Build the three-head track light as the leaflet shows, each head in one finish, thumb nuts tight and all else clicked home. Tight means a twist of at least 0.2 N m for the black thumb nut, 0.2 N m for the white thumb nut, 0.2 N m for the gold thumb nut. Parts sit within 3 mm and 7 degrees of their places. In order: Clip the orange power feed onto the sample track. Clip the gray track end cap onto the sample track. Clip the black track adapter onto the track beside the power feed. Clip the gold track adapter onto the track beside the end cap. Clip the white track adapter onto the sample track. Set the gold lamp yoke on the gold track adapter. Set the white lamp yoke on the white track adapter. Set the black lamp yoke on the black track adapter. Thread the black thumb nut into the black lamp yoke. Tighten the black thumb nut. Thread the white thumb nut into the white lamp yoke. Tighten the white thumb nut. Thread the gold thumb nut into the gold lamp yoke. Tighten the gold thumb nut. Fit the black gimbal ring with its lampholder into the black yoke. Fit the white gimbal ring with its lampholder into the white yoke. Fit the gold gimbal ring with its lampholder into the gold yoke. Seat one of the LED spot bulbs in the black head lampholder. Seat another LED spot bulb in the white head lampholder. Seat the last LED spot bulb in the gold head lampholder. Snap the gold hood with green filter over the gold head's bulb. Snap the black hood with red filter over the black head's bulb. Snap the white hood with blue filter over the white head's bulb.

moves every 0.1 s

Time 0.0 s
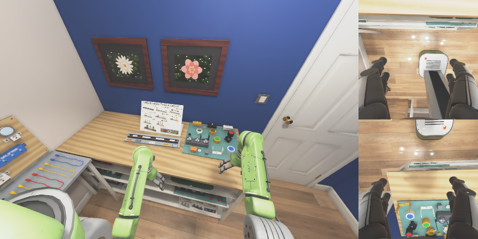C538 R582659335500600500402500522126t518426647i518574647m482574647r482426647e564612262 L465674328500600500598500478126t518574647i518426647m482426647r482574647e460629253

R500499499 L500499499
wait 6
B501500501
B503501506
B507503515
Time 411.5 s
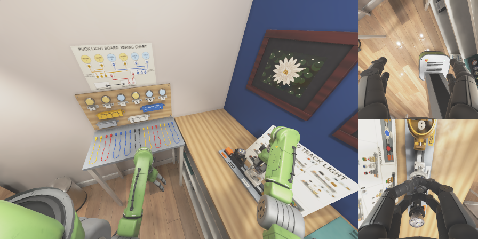C538 R619656339501600500409501459000t519497645i518505645m482505645r482496645e583617275 L466678328500600500597500478126t518574647i518426647m482426647r482574647e460641256

R499511499
R499515498
R499518498499501501500
R500512499
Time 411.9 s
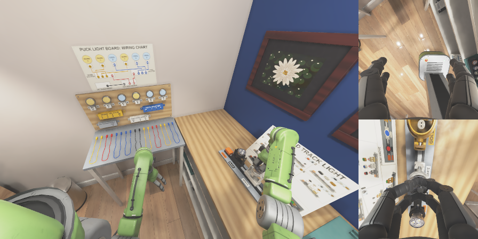C538 R620657340502600501409502460000t519497645i518505645m482505645r482496645e584618277 L466678329500600500597500478126t518574647i518426647m482426647r482574647e461641257

R500506499
R500503499
R500501498
hold
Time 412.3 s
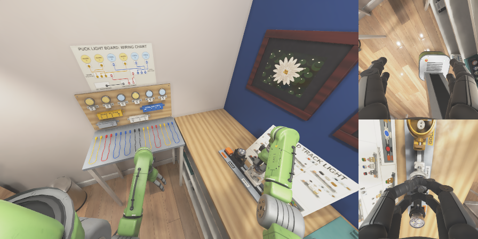C538 R619656339500600500409500460000t519497645i518505645m482505645r482496645e583617275 L466678329500600500597500478126t518574647i518426647m482426647r482574647e460641256

hold
hold
hold
R500498498t499529480m500460468r500540468
R500494499t499517489i500471481m500473482r500527482
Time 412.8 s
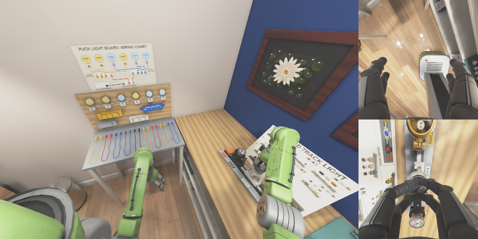C538 R619656339500600500409500460000t519497645i518506645m482505645r482496645e583617275 L466678328500600500597500478126t518574647i518426647m482426647r482574647e460640255

R500492499t500491499i500502497m500503497r500497497
R499492499t500476502i500525501m500526502r500473502
R499493498t500474502i500529502m500528502r500471502
R499493499t500479502
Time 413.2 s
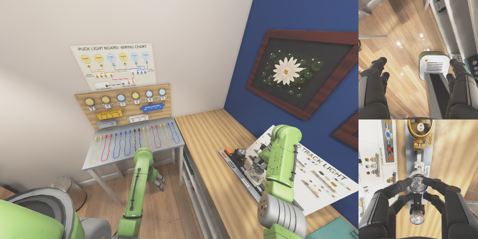C538 R619653339500600500409500460031t519476646i518523646m482523646r482477646e583615275 L465678328500600500597500478126t518574647i518426647m482426647r482574647e460640255

R499494499
R499494499
R499495499t500499500
R500496499
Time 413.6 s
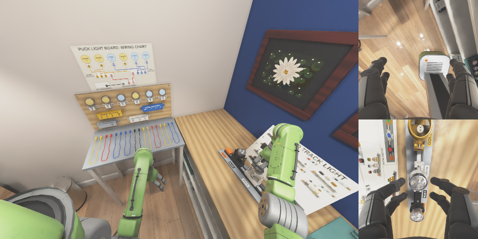C538 R619651339500600500409500460051t519466647i518533646m482533646r482466646e583614275 L465678328500600500597500478126t518574647i518426647m482426647r482574647e460640255

hold
hold
R499499499
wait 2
R502497491500499500500
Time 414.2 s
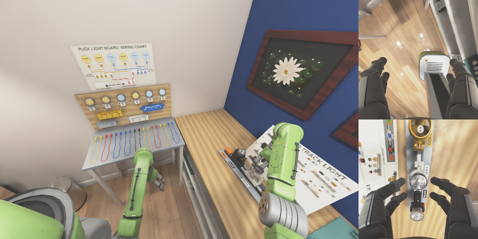C538 R619651339500600500409500459052t519466647i518533646m482533646r482466646e583613276 L465678328500600500597500478126t518574647i518426647m482426647r482574647e460640255

R505496482
R508496474501499500500
R511497468500498500500
R513500464500497500500
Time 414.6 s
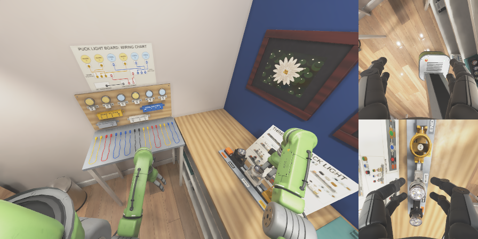C538 R623649328500600501410501457052t519466647i518534646m482533646r482466646e582614269 L465678328500600500597500478126t518574647i518426647m482426647r482574647e460641255

R513503463
R511508468499498500500
R508512475499498500500
R505513483
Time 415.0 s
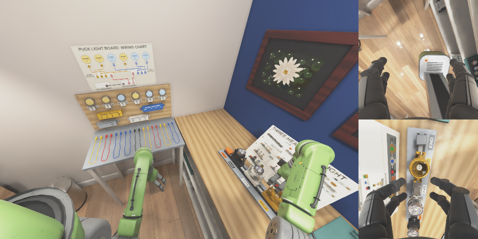C538 R628653316500600501411501454052t519466647i518534646m482533646r482466646e581616260 L465678329500600500597500478126t518574647i518426647m482426647r482574647e460641256

R504512488499499500500
R501507493
hold
R499499499
hold
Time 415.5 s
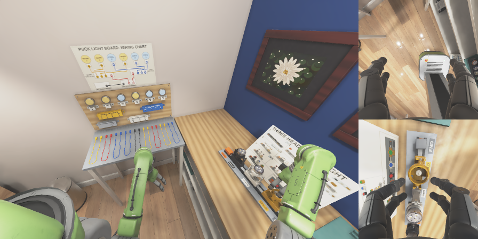C538 R628656313500600500411500454052t519466647i518534646m482533646r482466646e581619258 L466678329500600500597500478126t518574647i518426647m482426647r482574647e460641256

hold
B494496500
B485488500
B474479500
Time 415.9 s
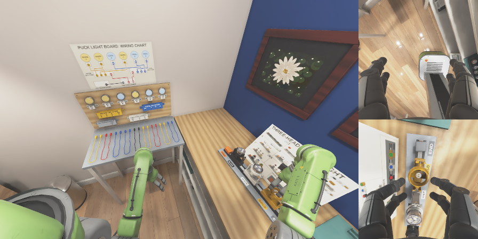C538 R629656312501600499411500454052t519466647i518534646m482533646r482466646e582618256 L466679327500600499597500478126t518574647i518426647m482426647r482574647e461640254

B464471500
B456465500
B452461499
B451461499
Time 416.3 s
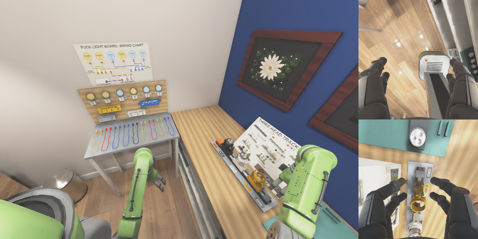C538 R628656313500600500411500454052t519466647i518534646m482533646r482466646e579619261 L465678328500600500597500478126t518574647i518426647m482426647r482574647e458641259

B452461500
B456465500
B462470500
R498499501 B471477499
